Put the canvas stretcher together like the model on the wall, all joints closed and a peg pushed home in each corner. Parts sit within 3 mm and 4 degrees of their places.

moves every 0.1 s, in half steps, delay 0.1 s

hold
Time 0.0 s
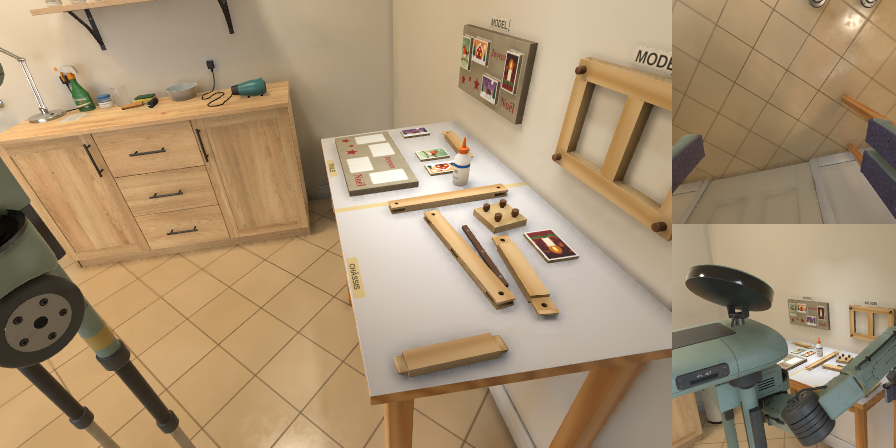C535 R445566233500600500513500599120e362538246

Re503508496
Re508524487
hold
hold
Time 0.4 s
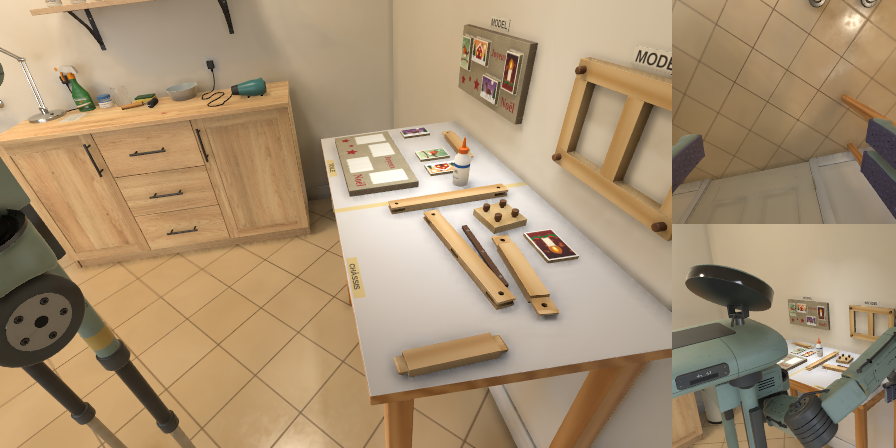C535 R445566233500600500513500599120e363541244

hold
hold
B500502500
B501505500
B502509500
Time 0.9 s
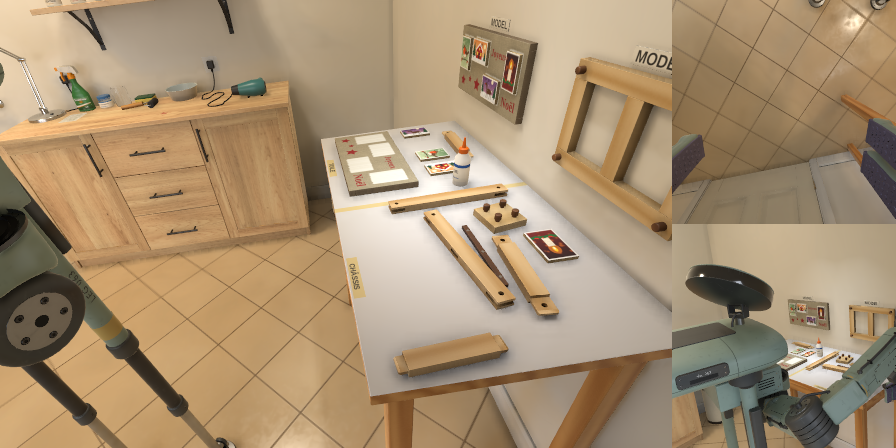C535 R446566235500600500513500599120e364541245

B503513500
B503516500
B504520500
B505523500
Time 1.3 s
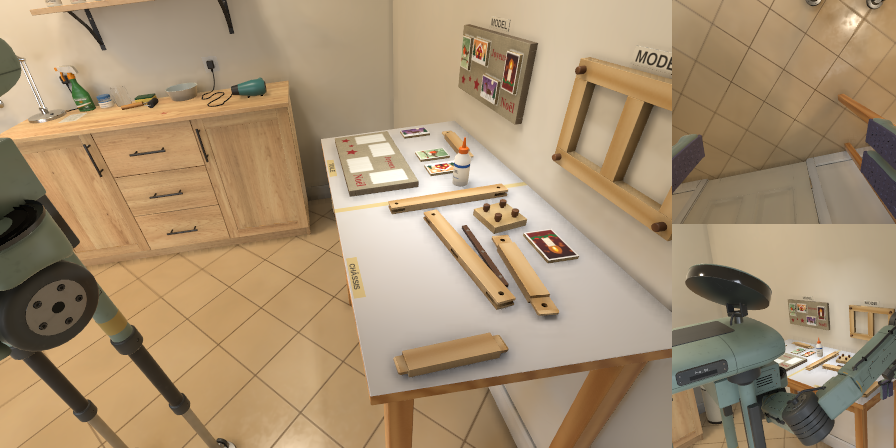C535 R448566242500600500513500599120e366541252

B505526500
B506530500
B507532500
B507534500
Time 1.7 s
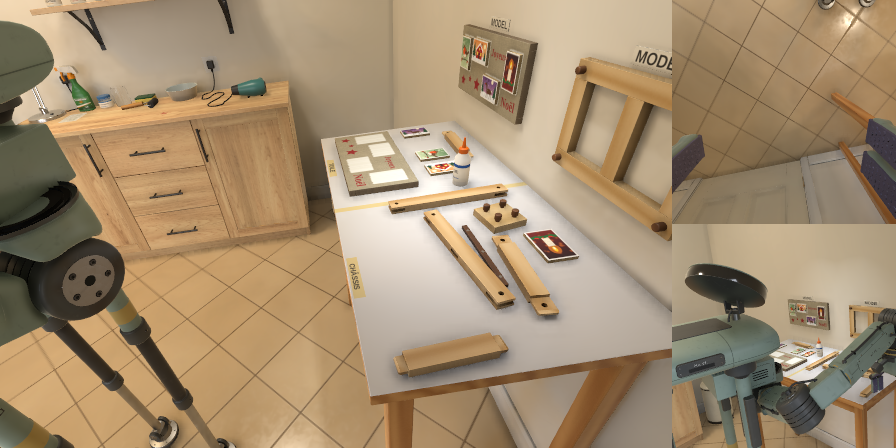C535 R452566253500600500513500599120e370541264

B507537500
B508539500
B508541500
B508542500
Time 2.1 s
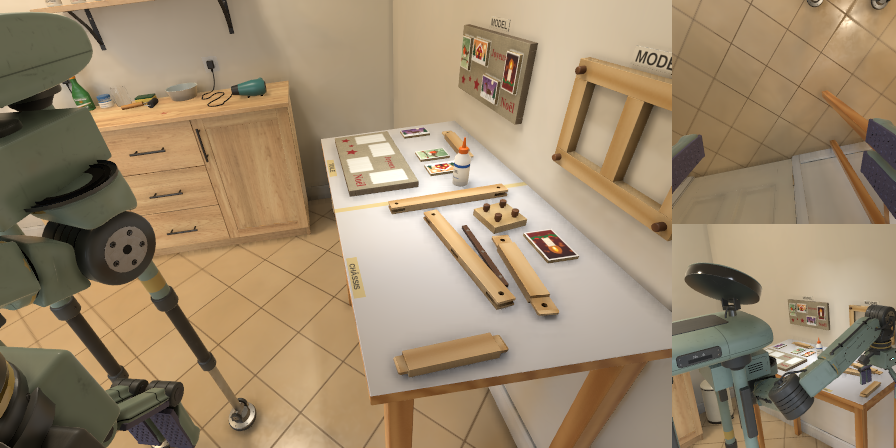C535 R458566270500600500513500599120e376541281

B509542500
B509543500
B509543500
B509543500
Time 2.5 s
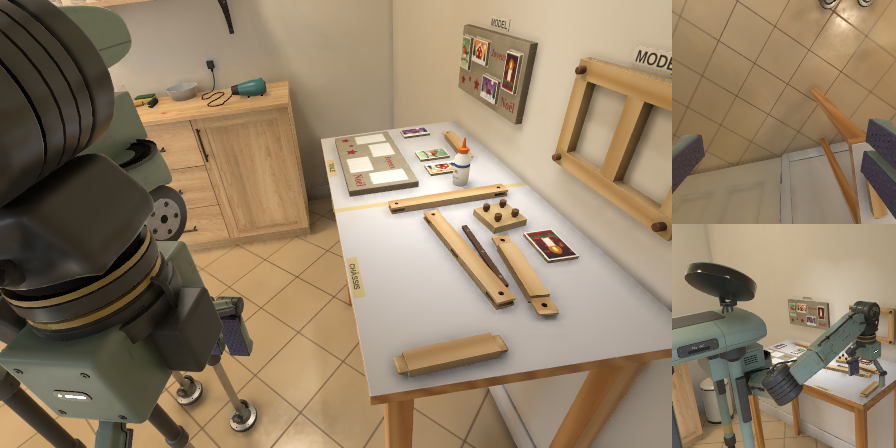C535 R464566288500600500513500599120e382541299

B509544500
B508543500
B508542500
B508540500
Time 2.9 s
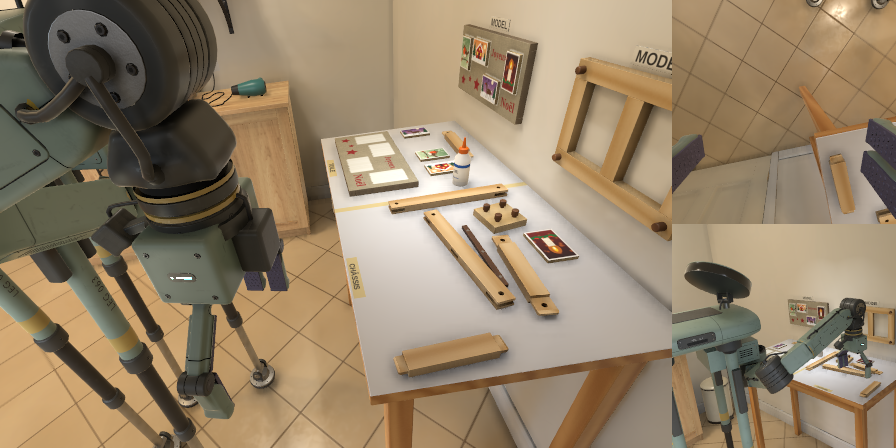C535 R470566307500600500513500599120e388541317

B508539500
B508537500
B507535500
B506533500
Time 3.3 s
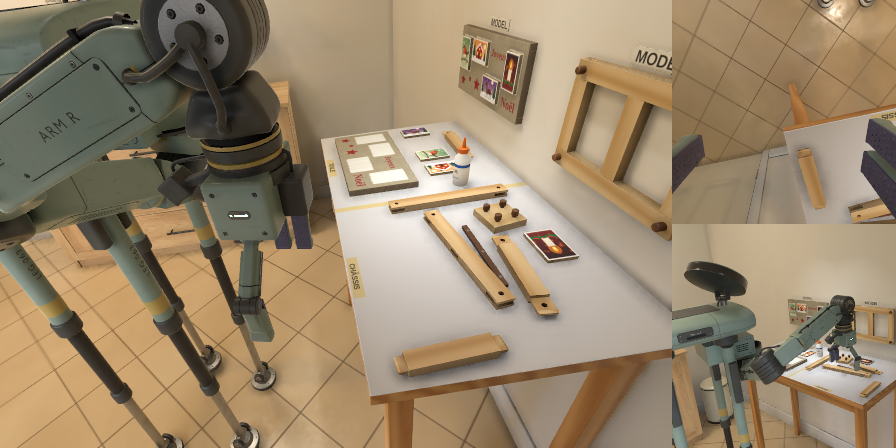C535 R475566323500600500513500599120e393541333

B506530500
B506527500
B505524500
B504521500
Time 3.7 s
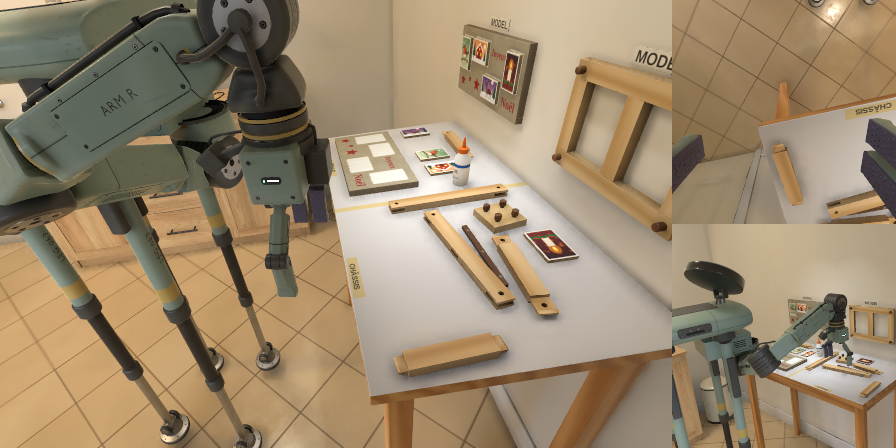C535 R480566335500600500513500599120e397541345

B503517500
B503514500
B502510500
B501506500
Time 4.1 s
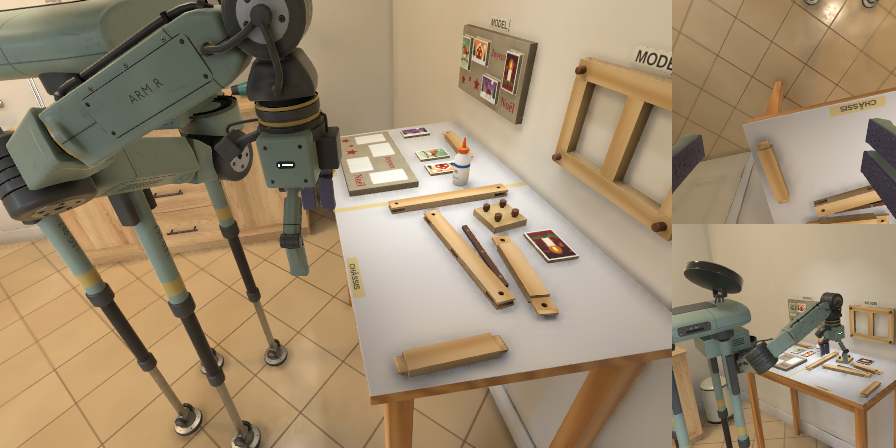C535 R481566341500600500513500599120e399541351

hold
hold
hold
hold
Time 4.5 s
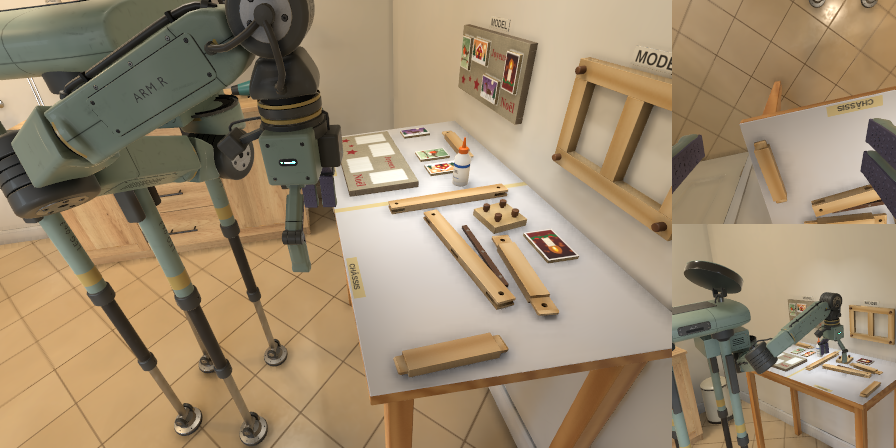C535 R481566341500600500513500599120e400541352

hold
R514510498500498500460e504488503
R531522494500494500460e515480504
R555536487500492500460e537494493
R576552482500488500460e560514480
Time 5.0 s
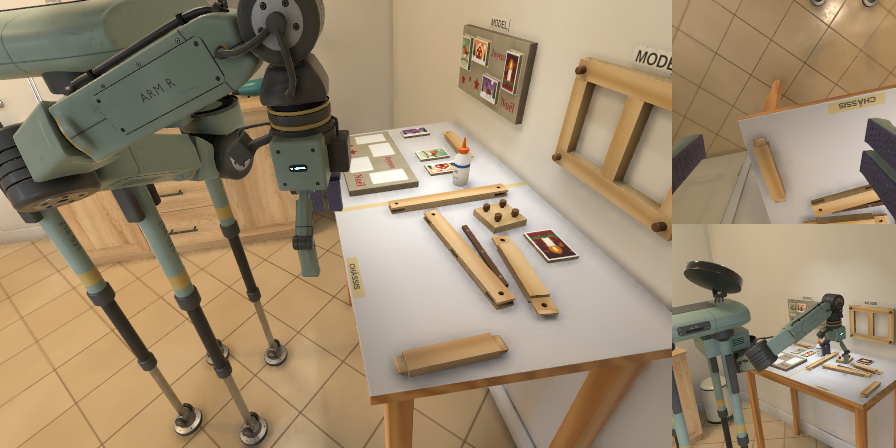C535 R486569340500600500510500600114e404539352

R592566480500484500460e577530473
R602572478500484498460e588534476
R606572478500484498460e592536482
R606572476498482498466e595536487
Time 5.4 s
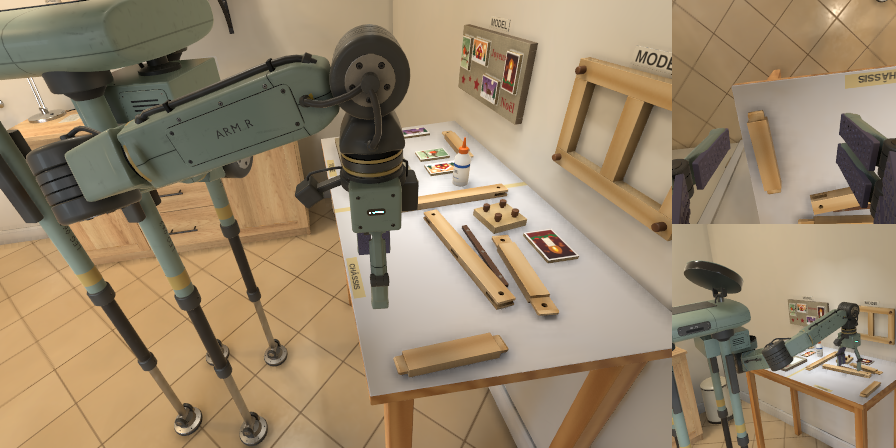C535 R507583335499600501499499600079e423546346

R600572478498482498500e590536494
R592572480498484498500e585538499
R573564484498488498500e565534501
R549554489500492498500e543528502
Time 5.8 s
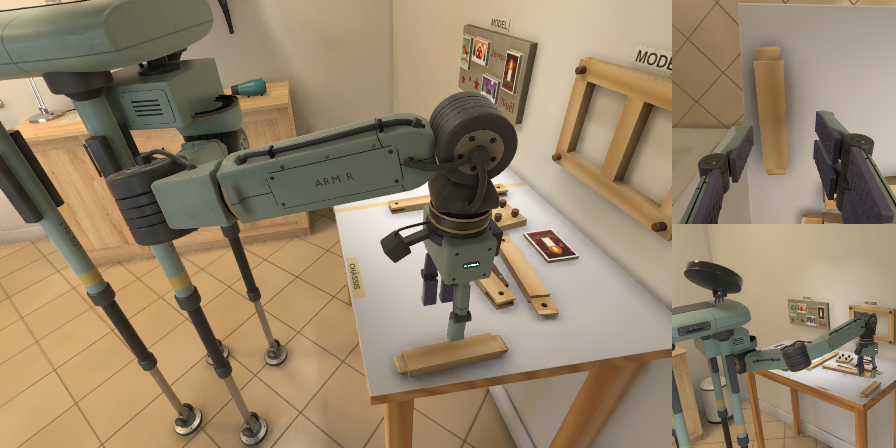C535 R527599331499600500486499599050e441554346

R526540495
R510524497
R502510500
hold
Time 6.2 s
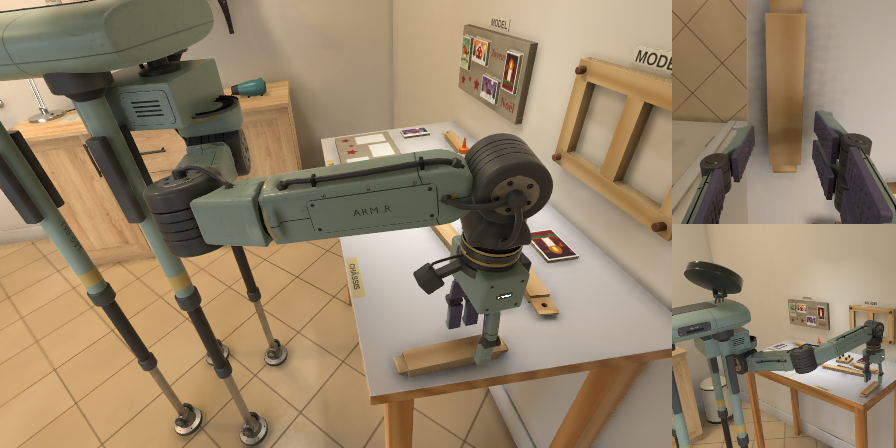C535 R532606329500600501484499599050e444557346

hold
hold
R500506500
R500512500
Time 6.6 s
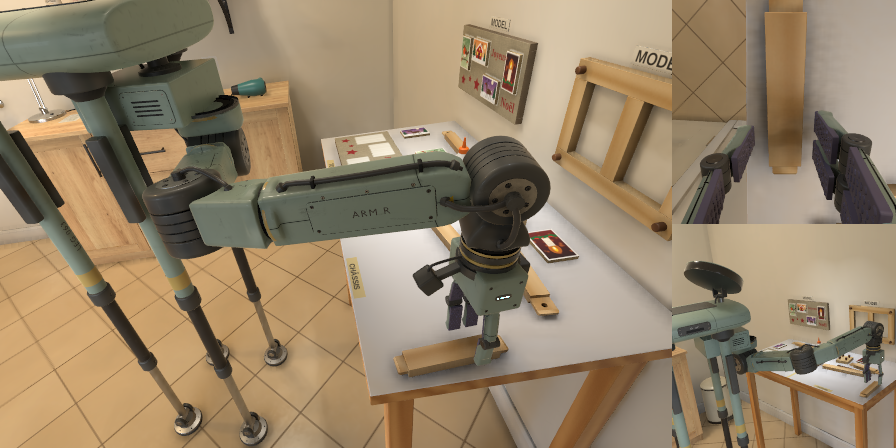C535 R532607329500600500484500599050e444557346

R500522500
R498526502
R500522502
R500516500
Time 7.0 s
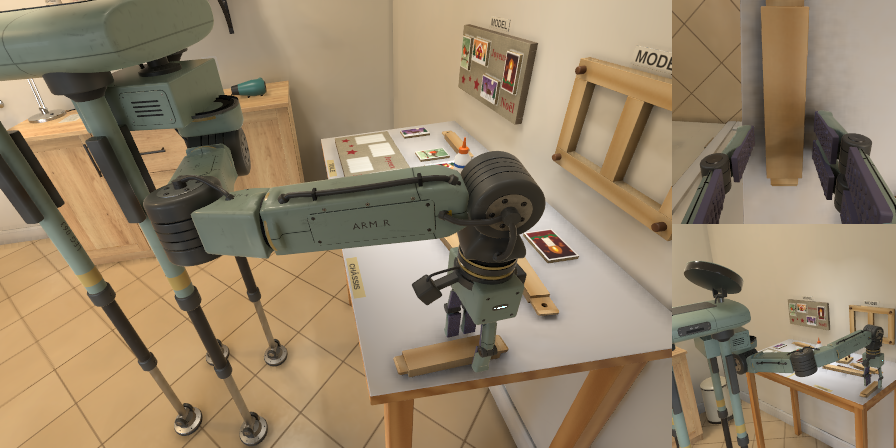C535 R532612330500600500484500599050e444560345

R500508500
hold
hold
R500500500500500500460
R500500500500500500460
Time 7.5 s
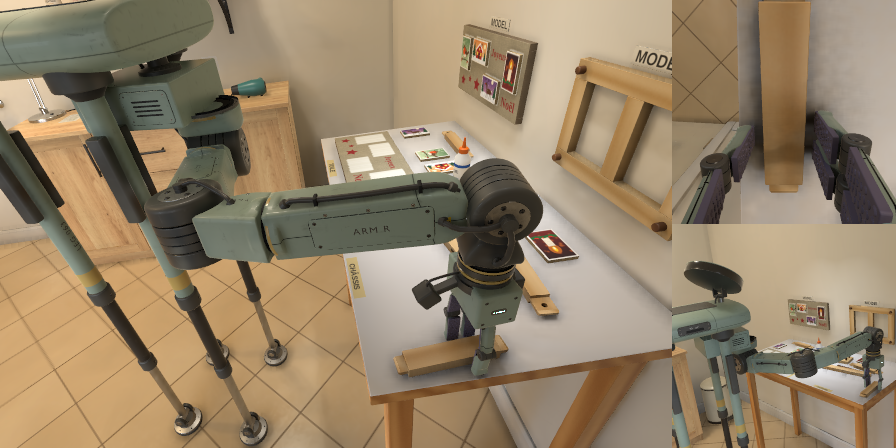C535 R532613330500600500484500599048e443561345

R500500500500500500460
R500500500500500500460
R500500500500500500461
hold
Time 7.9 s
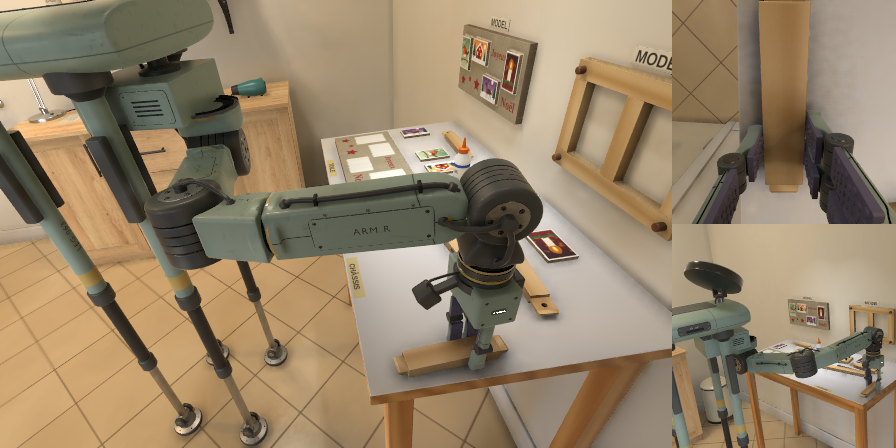C535 R532613330500600500484500599032e443561345

hold
hold
hold
hold
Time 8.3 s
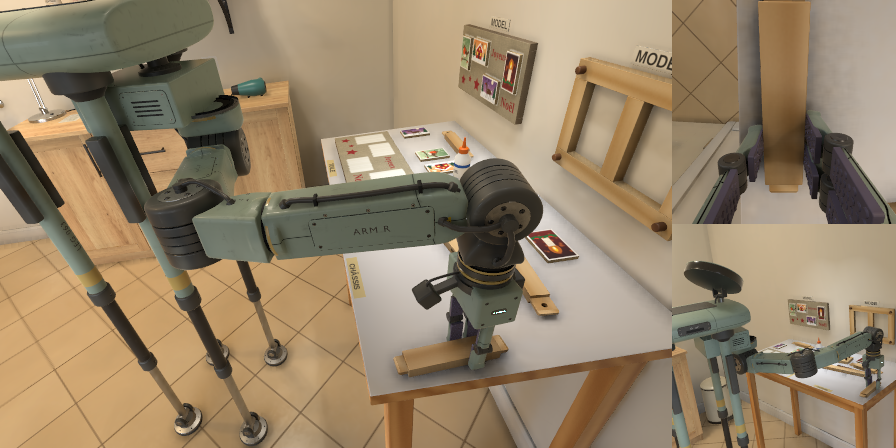C535 R532613330500600500484500599031e443561345

R500490500
R500480500
R499464506
R498454516e497472504
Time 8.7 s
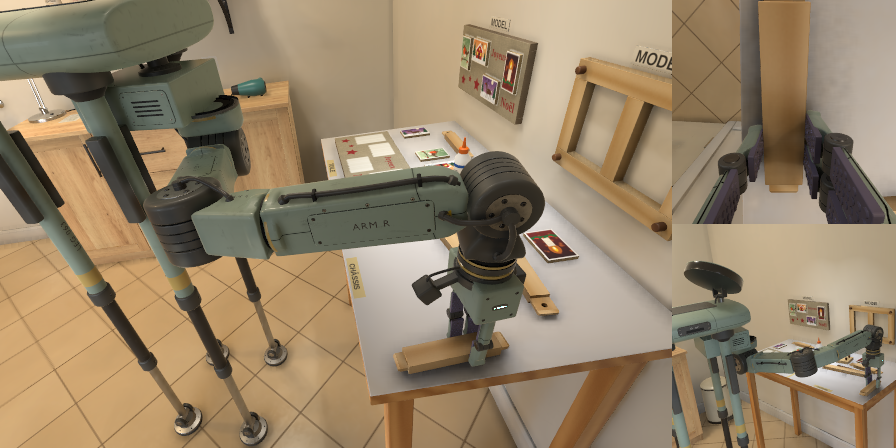C535 R532607331500600500484500599031e444559345

R493458541500498500500e490470503
R489470568e488476502
R486482595500496500500
R485492613500494502500
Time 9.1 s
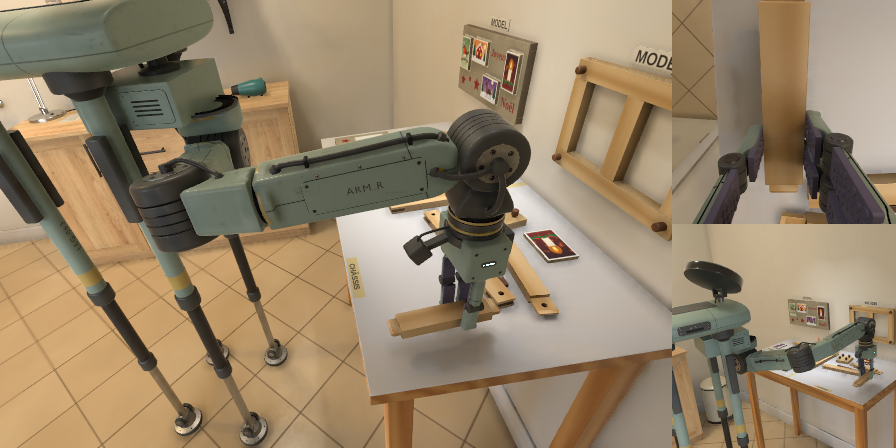C535 R530601344501600500482501598031e440554346

R484500623e494492501
R484502623502496502500e500490502
R484508609502496500500e504496501
R488516588502496500500e508502501
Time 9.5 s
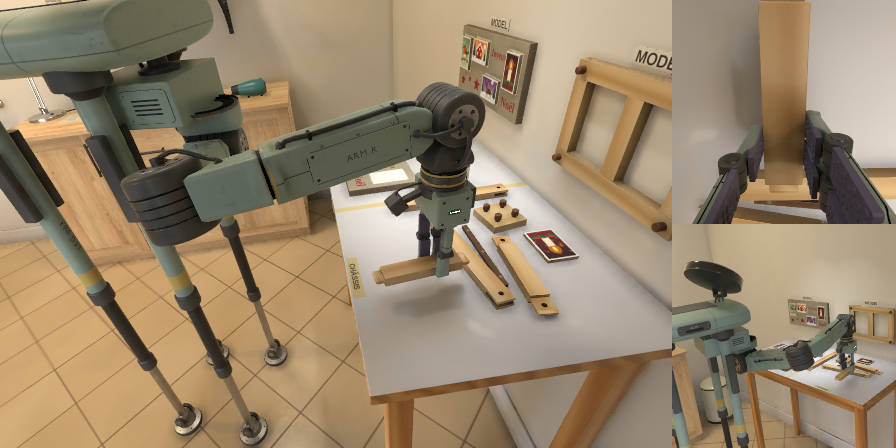C535 R527603372500600499479501598031e440552346

R492524564e510506501
R495530539
R498528516
R501520506
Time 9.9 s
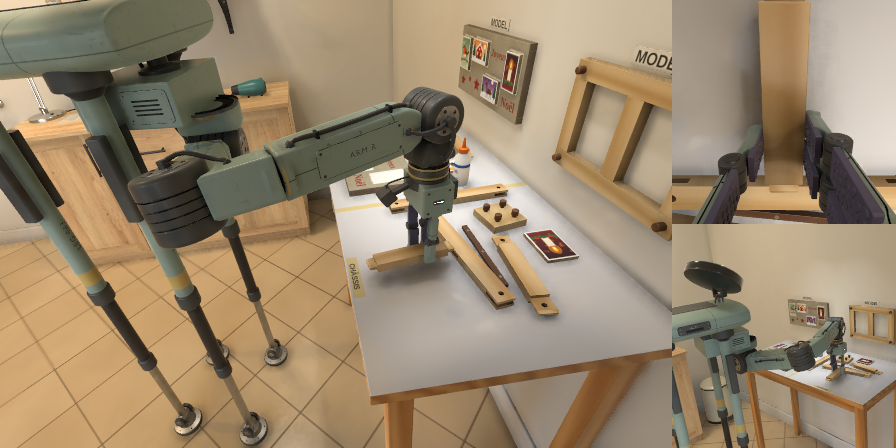C535 R526608379500600500478500598031e442554346

R500510500
hold
hold
hold
R502504500
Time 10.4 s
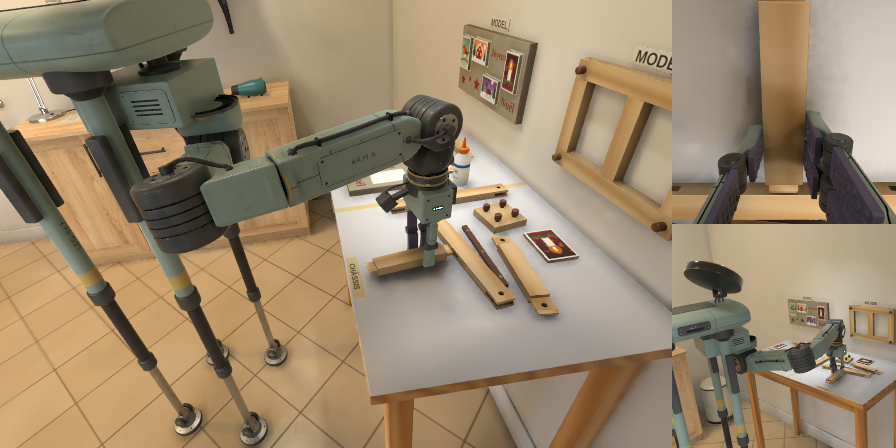C535 R526609379500600500478500598031e442555346

R502508500
R504514501
R508518503
R512514502
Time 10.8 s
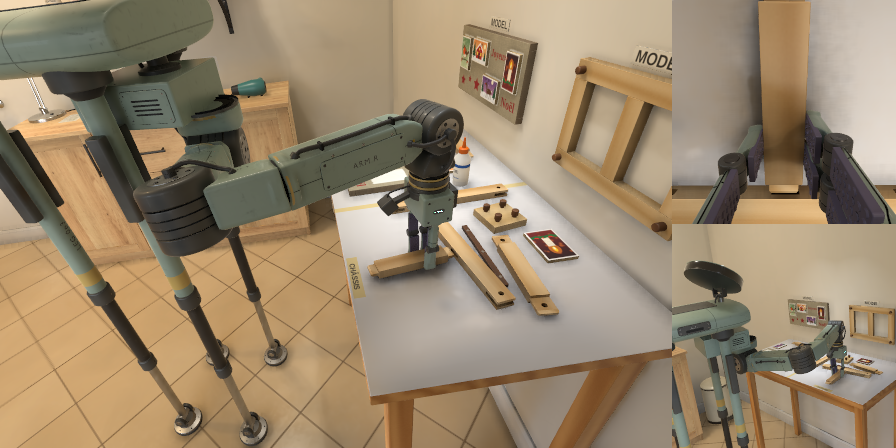C535 R527612379500600500478500597031e443556346

R514508502
R517502504500498500500
R517502506
R515502504
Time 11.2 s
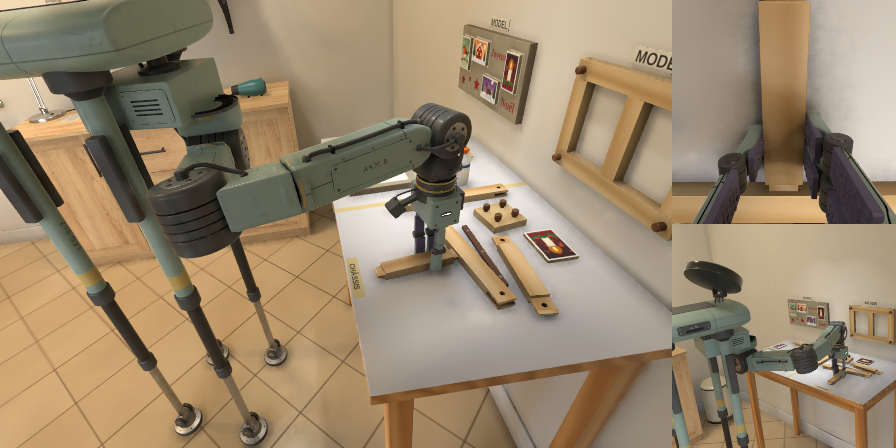C535 R530613380500600500477500597031e446557346

R510502503
R506502501
Re500492502
hold
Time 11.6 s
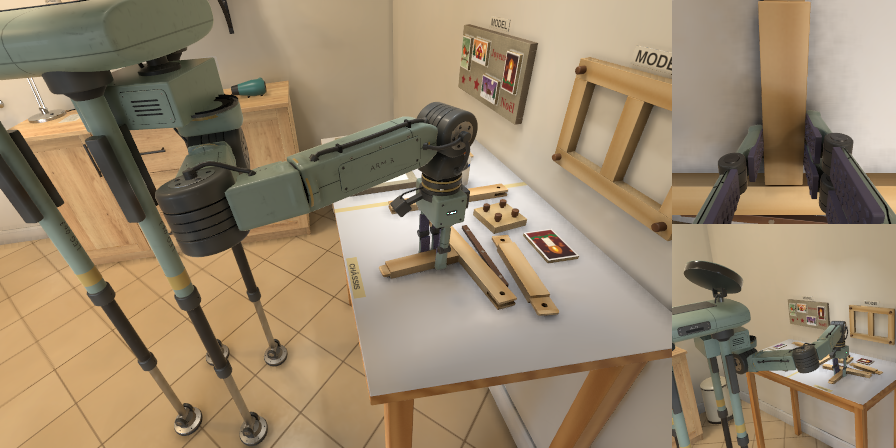C535 R532613381500600500477500597031e448556347

hold
R500502500500500500511
hold
hold
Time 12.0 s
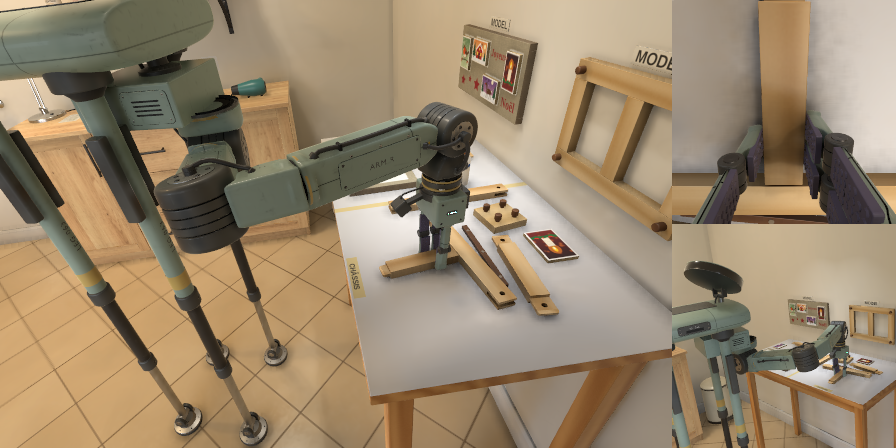C535 R532613381500600500477500597037e448556347

hold
hold
hold
R500490498
R502480500
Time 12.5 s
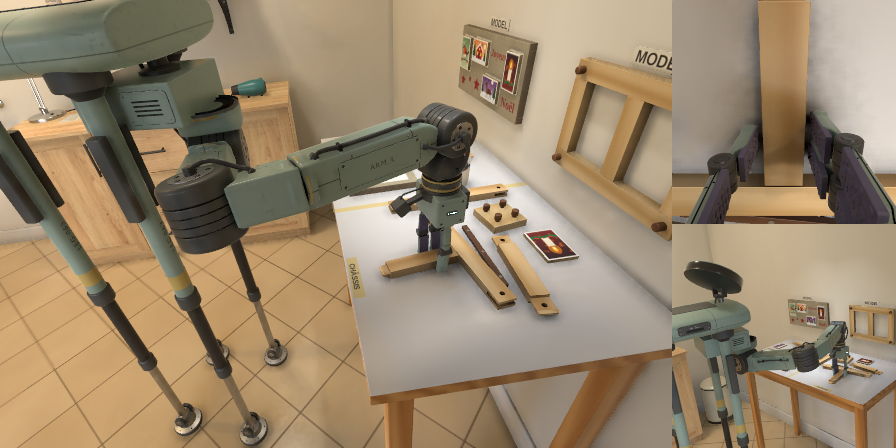C535 R532613381500600500477500597042e448556347

R504468499500496500500
R510458499500488500500
R522460497500474500500
R538470495500460500508e532490512
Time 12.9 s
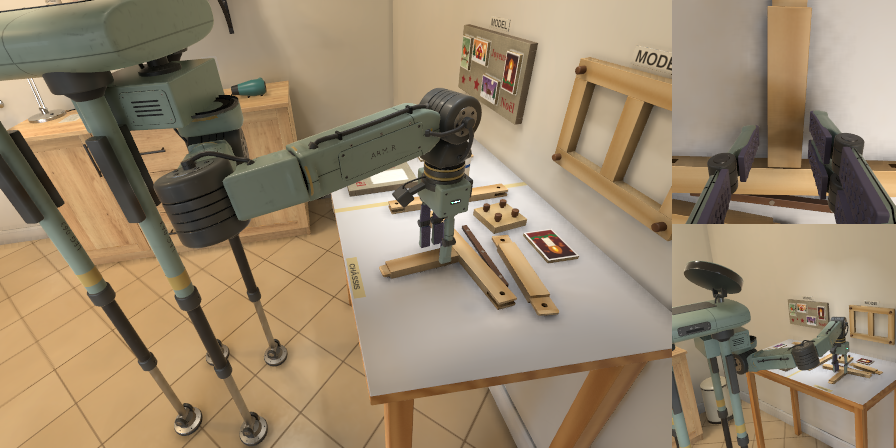C535 R534604380500600500467500594042e450554348

R552482493500444500500e547498516
R559492490500434500500e551508517
R561496490500430500500e553514519
R561496490498430498500e556510523
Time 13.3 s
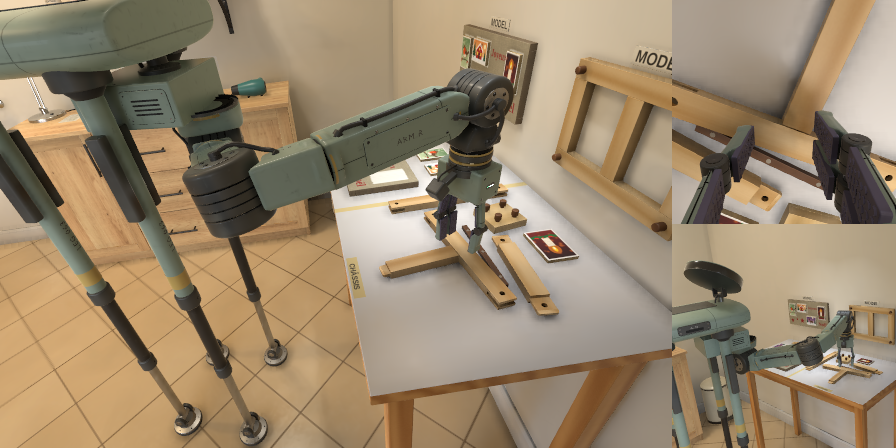C535 R545602378499600501433499574050e461555352

R563496491498428498500e552508525
R561498492500430498500e552506527
R559500492500434498500e548506528
R553506491498442498500e540504527
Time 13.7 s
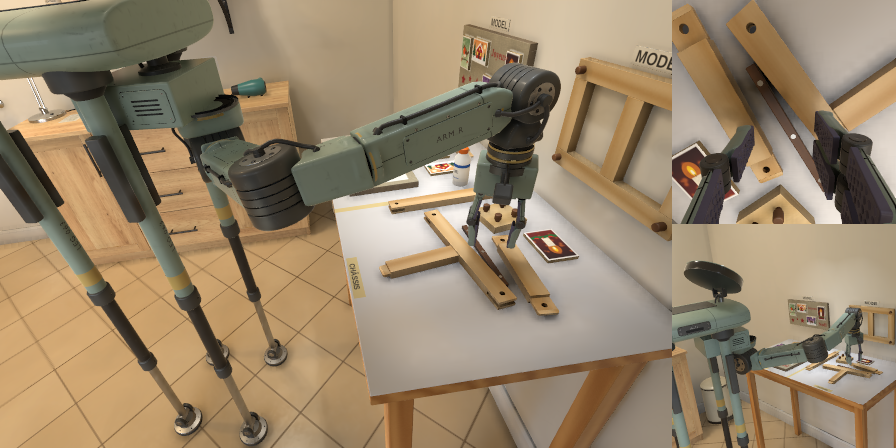C535 R558601376499600501404499529050e473556358

R539514493498454498500e531510520
R526518497500470498500
R514520498500484498500
R504516499
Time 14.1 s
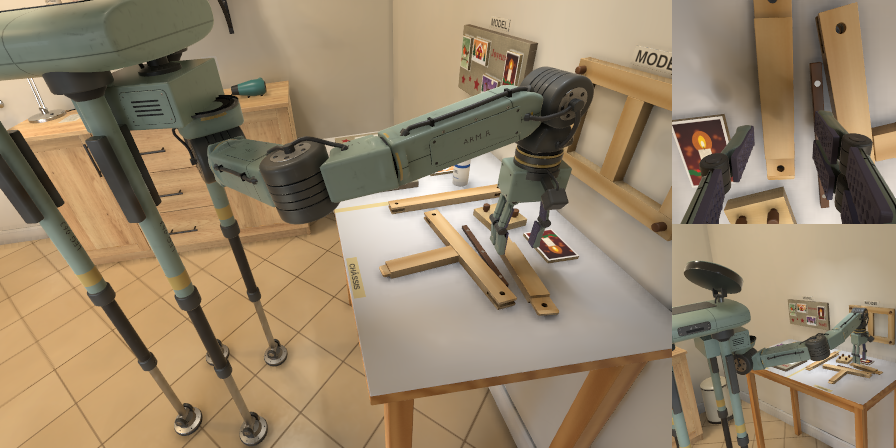C535 R566604375499600500400499499050e478559361

hold
hold
hold
R500512500
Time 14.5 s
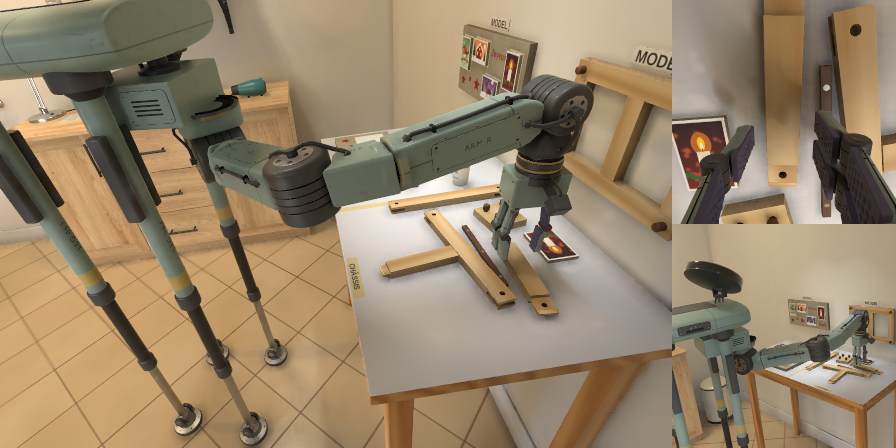C535 R566605375500600500400500498050e478559361

R500522502
R500528502
R500524500
R500514500
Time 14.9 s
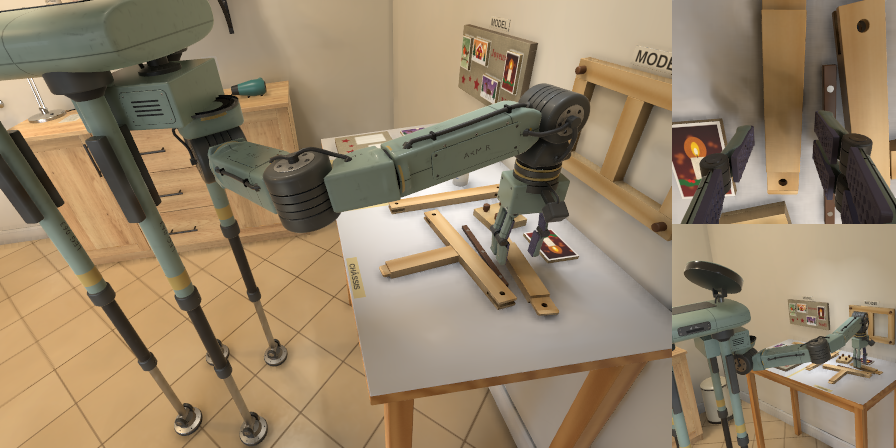C535 R566610375500600500400500498050e478562360

hold
hold
R500500500500500500460
R500500500500500500460
R500500500500500500460
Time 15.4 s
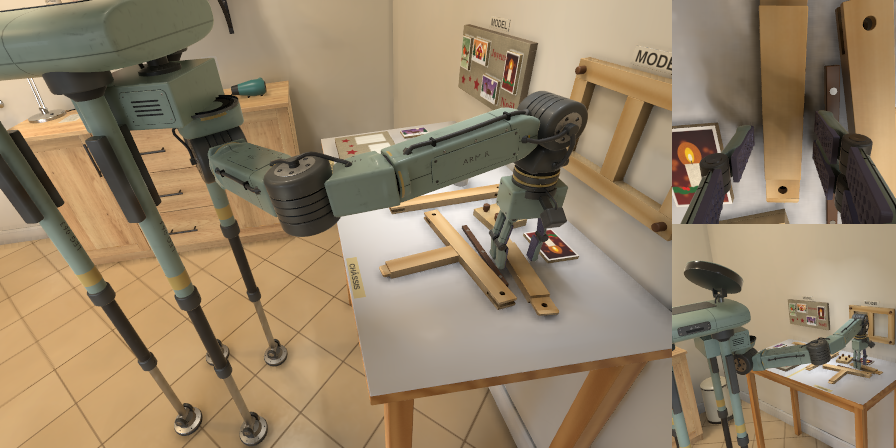C535 R566611375500600500400500498049e478562360

R500500500500500500460
R500500500500500500462
hold
hold
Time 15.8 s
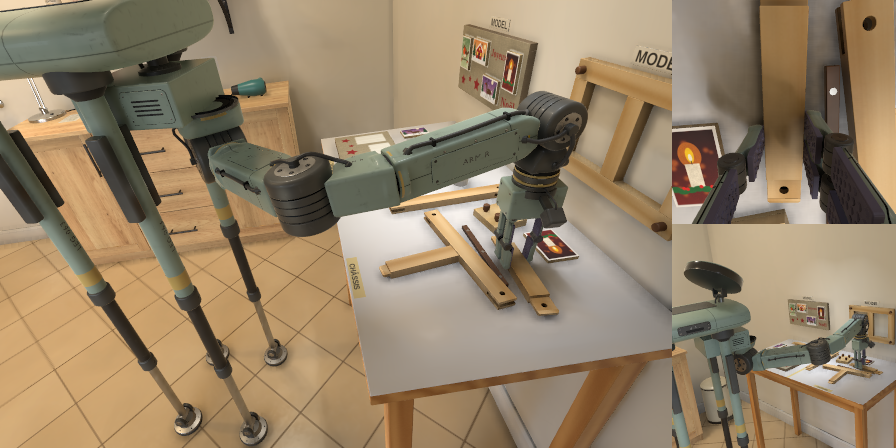C535 R566611375500600500400500498032e478562360

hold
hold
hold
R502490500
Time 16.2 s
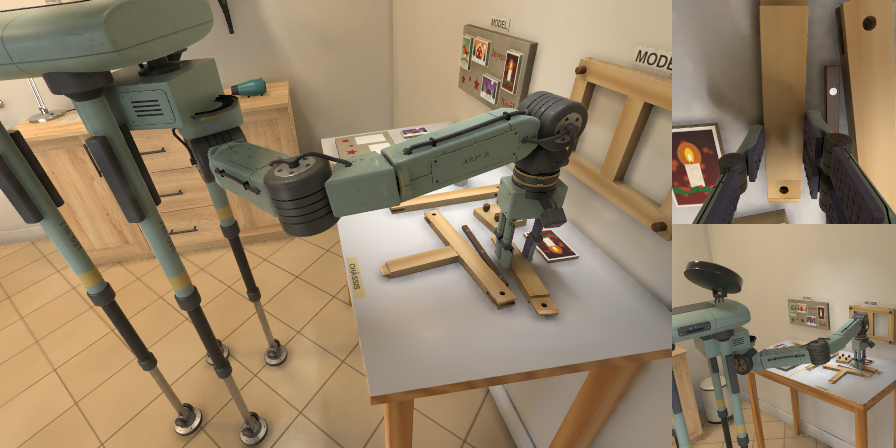C535 R566611375500600500400500498031e478562360

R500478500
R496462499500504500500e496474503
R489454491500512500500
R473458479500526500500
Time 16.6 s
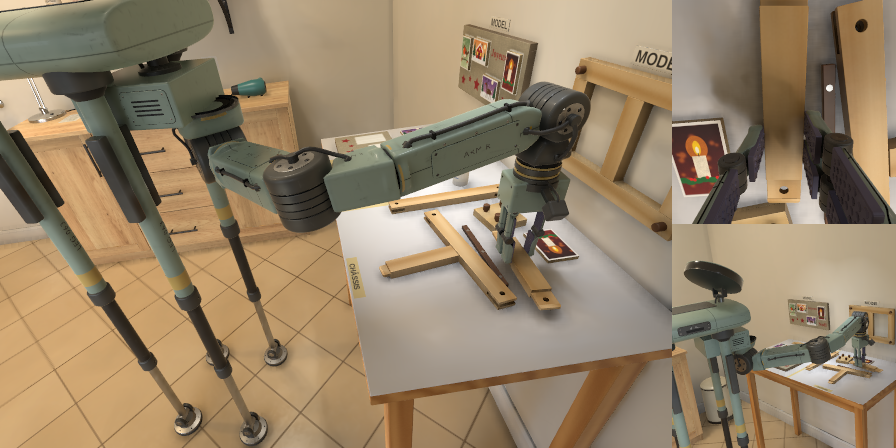C535 R566605375500600500400500501032e477558361

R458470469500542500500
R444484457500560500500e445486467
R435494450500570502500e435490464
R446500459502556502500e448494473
